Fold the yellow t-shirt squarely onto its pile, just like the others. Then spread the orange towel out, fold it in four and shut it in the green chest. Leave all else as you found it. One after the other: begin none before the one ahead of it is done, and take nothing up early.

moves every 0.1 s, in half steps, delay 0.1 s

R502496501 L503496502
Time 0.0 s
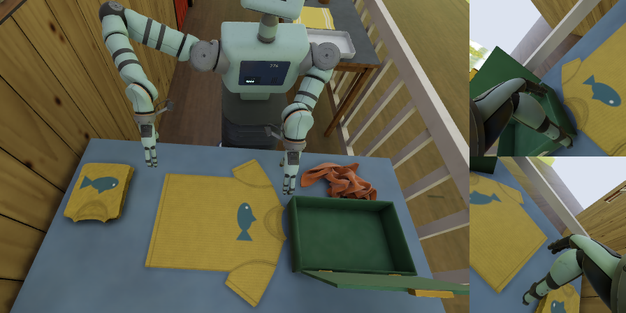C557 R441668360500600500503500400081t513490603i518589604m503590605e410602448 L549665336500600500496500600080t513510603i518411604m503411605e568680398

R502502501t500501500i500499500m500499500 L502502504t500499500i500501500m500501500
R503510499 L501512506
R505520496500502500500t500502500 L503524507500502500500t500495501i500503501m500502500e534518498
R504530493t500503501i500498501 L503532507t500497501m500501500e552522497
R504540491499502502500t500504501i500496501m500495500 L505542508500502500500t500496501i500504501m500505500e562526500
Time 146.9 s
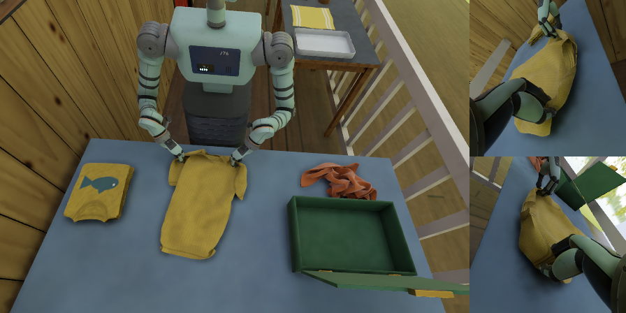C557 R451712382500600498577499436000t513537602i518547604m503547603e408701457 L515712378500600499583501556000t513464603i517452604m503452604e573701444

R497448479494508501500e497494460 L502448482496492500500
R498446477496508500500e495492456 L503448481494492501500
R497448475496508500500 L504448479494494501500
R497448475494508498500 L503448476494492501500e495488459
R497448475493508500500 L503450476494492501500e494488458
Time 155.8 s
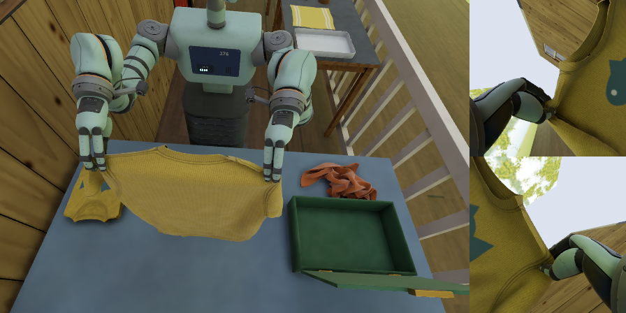C557 R446589303497579439517440422000t512537602i517547605m503546604e419627383 L520589299497579439525560576000t512463603i517452604m503452604e556628375

R498498484493502500500 L498498484494498501500
R496500473491502499500 L497500475490500501500
R497500465487500499500 L499502464487500501500
R498504456484500499500 L499504454485498505500
R497508448482502498500 L496508447483498504500
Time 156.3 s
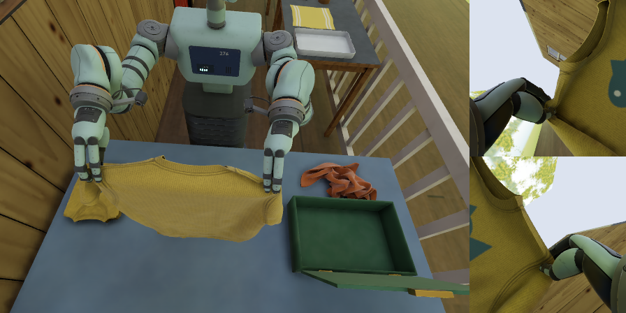C557 R445589296497575433516435426000t512537602i517546605m503546604e419628383 L520589292497575434524565572000t512463603i517452604m503452604e556628375

R497512446482502498500 L496510447482498503500
R497514446482502498500 L497512446482498503500
R496516447484502499500 L497516446482498503500
R496518447483502501500 L497518448483498501500
R497520448483502501500 L496520450484500502500
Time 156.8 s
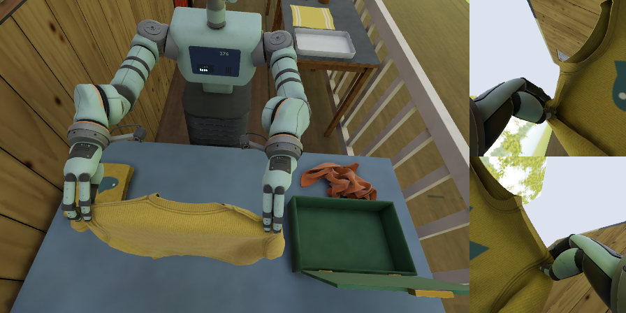C557 R444593280496564423514424436000t512537602i517546605m503546604e420628383 L519593276496564423520576562000t512463603i517452604m503452604e554628375

R498524451486502500500 L498524451486500500500
R498532456487500501500 L499532457487500501500
R498538466490498501500 L498538466490500501500
R498546492 L500546488
R499550516 L500550514500500500500
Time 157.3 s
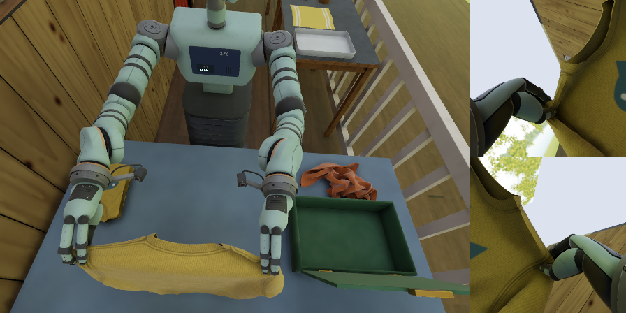C557 R444602266496554416515417446000t512537602i517546605m503546604e426625382 L518602262496554416520583552000t512463603i517452604m503452604e549626375

R502550530503500499500 L501550532503500499500
R502546537506500499500 L501548539504500500500
R503546540507500500500 L503546540507500500500
R503546540507500500500 L503544540507500500500
R503544540507500500500 L503544540507500500500
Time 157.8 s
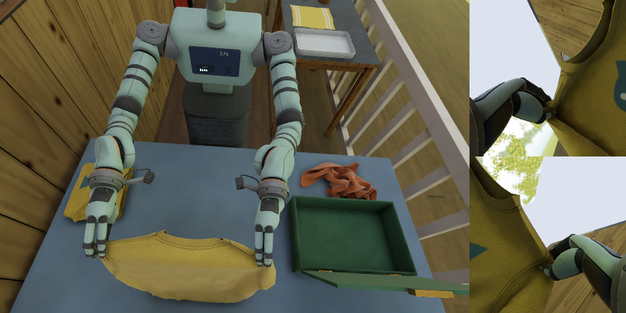C557 R444616273496556418514419444000t512537602i517546605m503546604e420642385 L518616269496557418520581555000t512463603i517452604m503452604e554643377

R502544542507500500500 L502544542507500500500
R502544542507500500500 L502542542507500500500
R502542542507500500500 L502540542508500498500
R501540543508500498500 L502540544508500498500
R502538544510500499500e486536522 L502540544510500499500
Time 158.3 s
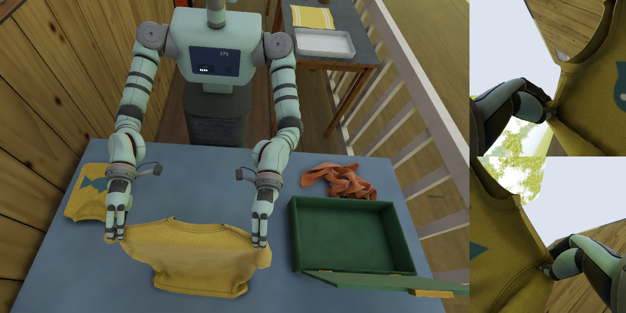C557 R445629283496562422514423438000t512537602i517546605m503546604e417657390 L519629280497562422520577560000t512463603i517452604m503452604e558658382

R504538545510500499500 L501540546510500499500
R501538546510500499500 L501538546510500499500
R501538546510500499500 L501536546509500501500
R501536546509500501500 L503536547510500499500e514530523
R501536546510500499500 L503536547510500499500
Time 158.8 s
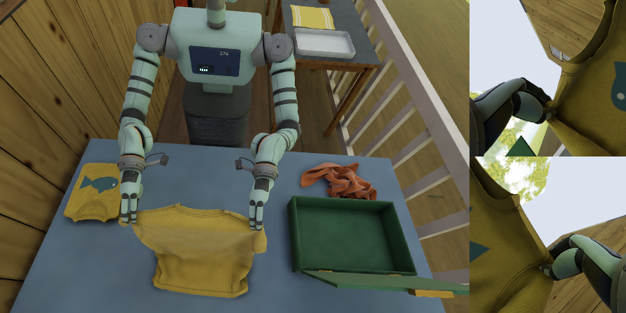C557 R445641296496569427513428432000t512537602i517546605m503546604e414669397 L519641292497569427520572567000t512463603i517452604m503452604e561669389

R504536545510500499500 L503536547510500499500
R503536547510500499500 L503536547510500499500
R502534544510500499500 L502534542510500499500
R502518527 L500520526
R501504510 L501504510
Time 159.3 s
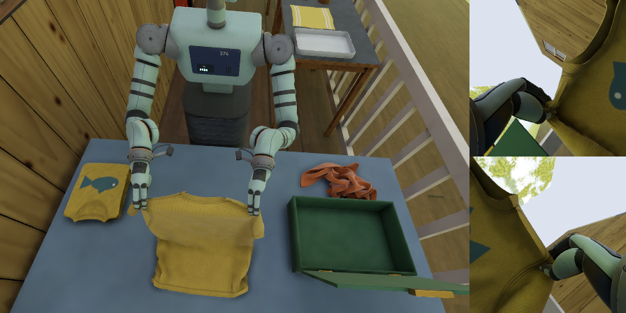C557 R446652308497575434513435425000t512537602i517546605m503546604e414678405 L520652305497575434521565573000t512463603i517452604m503452604e563678397

hold
hold
hold
hold
R500510522506500502500 L502512523504500500500
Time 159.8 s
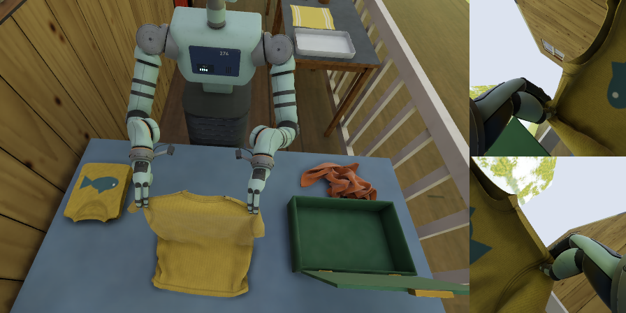C557 R446653309497575434513435425000t512537602i517546605m503546604e414679406 L520653305497576435521564574000t512463603i517452604m503452604e563679397

R500528540512500500500 L503530540510502499500
R500536548512500500500 L503536547512502500500
R502536549510500499500 L503536547512500500500
R501538546510500499500 L503538547510500499500
R501538543510500499500e492524531 L502538544510500499500
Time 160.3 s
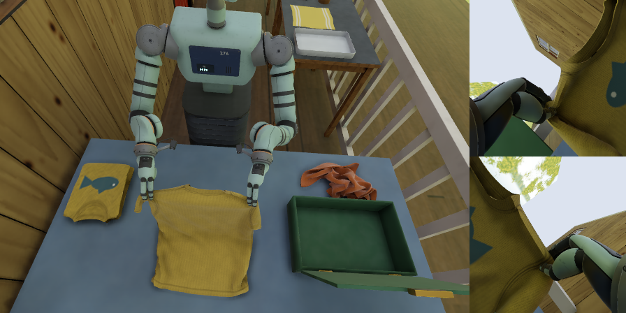C557 R446661319497580441513441420000t512537602i517546605m503546604e414685412 L521661315496580441521559578000t512463603i517452604m503452604e564685404

R502540544510500499500 L502540544510500499500
R502540544512500500500 L501540543510500499500
R502540544512500500500 L503538543510500499500m500504499
R501540543510500499500 L503540543510500499500e509518534
R501540543510500499500 L502540544510500499500e509516534
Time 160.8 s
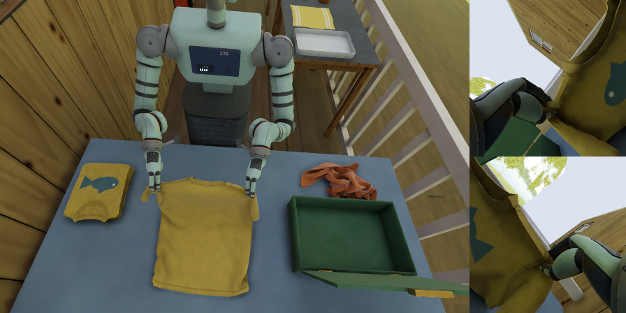C557 R447673331497586449513449415000t512537602i517546605m503546604e413692422 L521673327497585448522551583000t512463603i517452604m503452604e565692414

R503540543510500499500 L502540544513500499500t503486494i500511496
R503540543512500500500 L501540543513500499500
R501538543512500500500 L502540542510500499500
R500538545510500499500 L502538544510500499500m501504498
R501538546510500499500 L504536545510500499500
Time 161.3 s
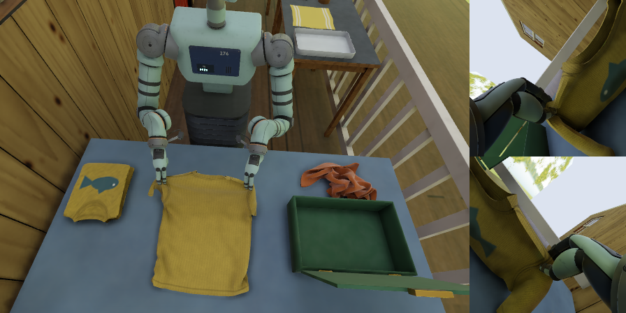C557 R448685343497590457513458410000t512537602i517546605m503546604e414697433 L522685339497590457522542588000t512463603i517453605m503453604e567697425

R503538547512500500500 L504536545510500499500
R503538547512500500500 L501536546510500499500
R501534546510500499500 L501536546512500500500
R500534548511500498500 L502534549512500500500
R502532549511500498500 L503532552510500499500
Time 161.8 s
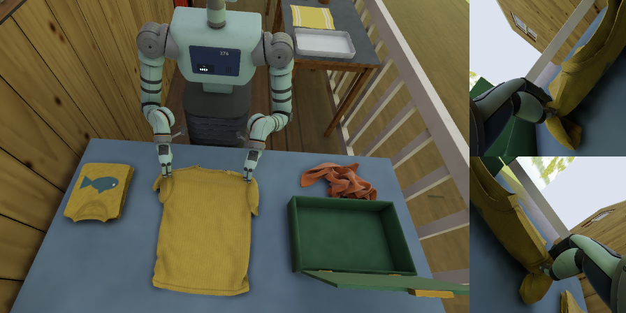C557 R448696355498594466513466407000t512537602i517546605m503546604e414701446 L523696351498594466522534592000t512463603i517453605m504453604e568701437

R503532552510500499500e494504543 L503530552510500499500e511504543
R503530552511500502500 L504530550511500498500
R503528552512500500500 L503530552511500498500
R501528553510500499500 L504528553510500499500
R503528554510500499500 L503526554509500501500
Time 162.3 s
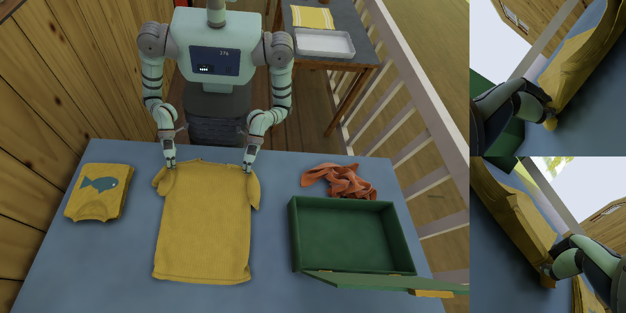C557 R449705369498597476512476404000t512538602i517546605m503546604e413703459 L523705366499597475522524594000t512464603i517453605m504453604e570702450

R503524554510500499500 L503524554510500499500
R503522554510500499500 L504524553510500499500
R503520547507500500500 L503522547508500498500
R501516539507500500500 L502516542507500500500
R501512532 L501510532507500500500
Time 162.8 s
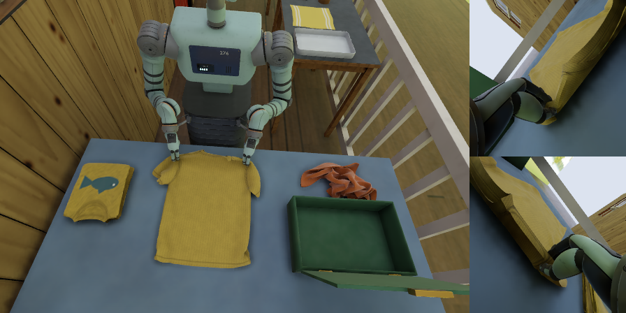C557 R450713384499599483512484402000t512538602i517546605m503546604e413702472 L524713380499599483523516596000t512464603i517453605m504453604e571702464

R500508522504500500500 L500506522
R500502512503500499500 L501502513
hold
hold
L500498500
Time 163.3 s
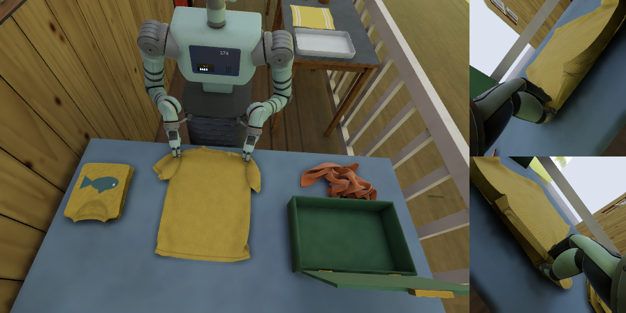C557 R450715389499599487512487402000t512538602i517546605m503546604e413701477 L525715385499599486523513596000t512464603i517453605m504453604e572701469

hold
hold
L500498500
R500498500
L500496500
L500496500
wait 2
R499498502 L500498500498500499500
R499500502497498501500 L499500502497502501500
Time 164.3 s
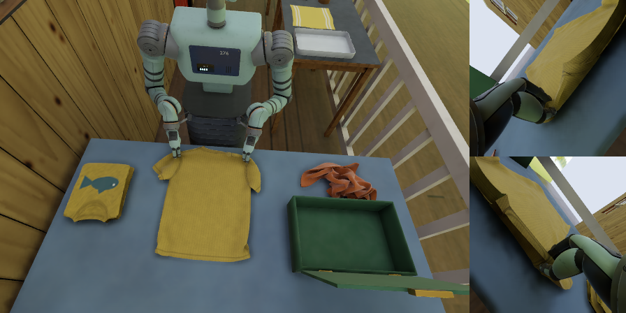C557 R450715389499599487512487402000t512538602i517546605m503546604e413702477 L524715385499599486523513596000t512464603i517453605m504453604e572701468

R502500501494498501500 L499500502496502500500
R502500501 L501500503496500500500
R501500503496500500500 L501500503496500500500
R501500503496498500500 L499500502496502500500
R501500503494498501500e484494502 L499500502
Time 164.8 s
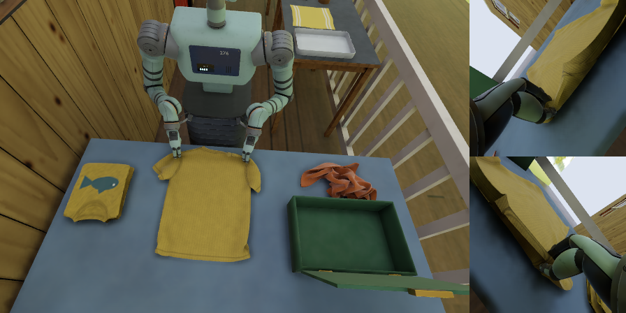C557 R450716389499598483513483402000t512538602i517546605m503546604e411701478 L524716385499598483524517596000t512464603i517453605m504453604e574700469

R502500501 L499500502496500500500
R502500501497498501500 L499500502496500500500
R501500503496498500500 L501500503496502500500
hold
R501498503497500501500 L499498502497502501500
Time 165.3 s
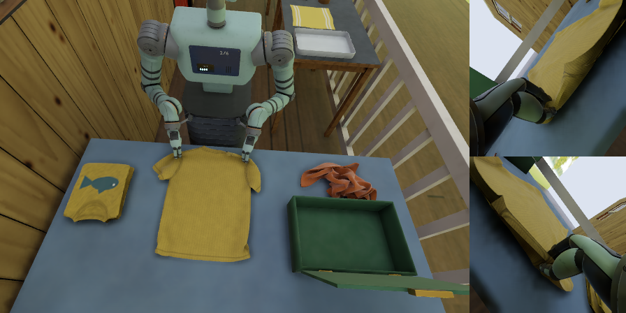C557 R450716389499598479515479403000t512538602i517546605m503546604e408700479 L524717385499598479525521595000t512464603i517453605m504453604e575699471

R502498501494498501500 L499498502494502501500e513494501
R502498501 Le512494503
R501498506t502507497i500493497m500499499 L501498506497500501500t502491496i500507497m500501499
R501496510498500499500t501498500i500499499m500502500 L501496510t501501499i500501499m500499500
R500494512t500486502i500509500m500509501 L500494512t500513501i500492501m500491501
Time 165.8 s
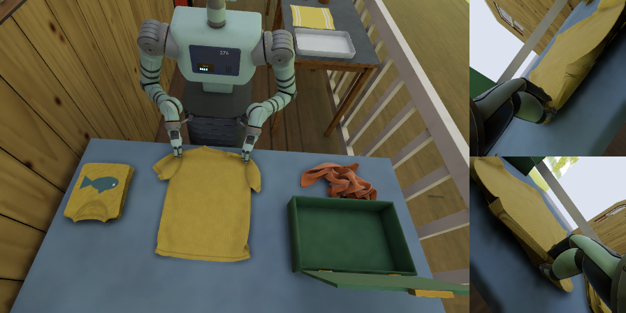C557 R451717389499597476516477404000t513538602i518547605m503546604e407699481 L524717386499597476526524594000t512464603i518453605m504453604e578698472

R501494510t500479502i500515500m500516501 L499494509t500520501i500485501m499486501
R501494506t500480501i500516500 Lt500519502i500485501m499487501
Rt500489500i500508500m500508500 L501496503t500510501i500492500m500493500
Rt500497500m500502500 Lm500498500
hold
